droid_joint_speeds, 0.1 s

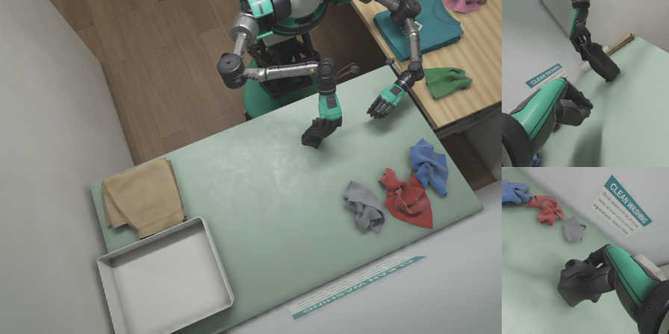R joints 112 43 -78 104 60 -89 67, 611 -132 172, 8 -1 -100, 99 -15 8, 8, tips 17 40 122, 21 63 126, 4 62 125, -13 59 122, -28 58 109. L joints 72 50 -54 92 122 -46 -56, 609 87 77, 19 -53 -82, -28 78 -57, 0, tips 12 -43 123, 22 -50 125, 3 -51 125, -12 -50 122, -27 -53 109. Torso joints 134. Base. Camera 944 -578 1206, -27 10 -96, 40 92 -2

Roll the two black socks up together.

[-0.11, 0.11, -0.01, 0.34, -0.02, -0.10, 0.23, 1.00, 0.000, 0.000, 0.000, 0.000, 0.000, 0.000, 0.000, 0.000, 0.000, 0.000, 0.000, 0.000, 0.000, 0.000, 0.000, 0.00, 0.00, 0.00, 0.00, 0.00, 0.00, 0.00, 1.00, 0.000, 0.000, 0.000, 0.000, 0.000, 0.000, 0.000, 0.000, 0.000, 0.000, 0.000, 0.000, 0.000, 0.000, 0.000, 0.000, 0.000, 0.000, 0.00]
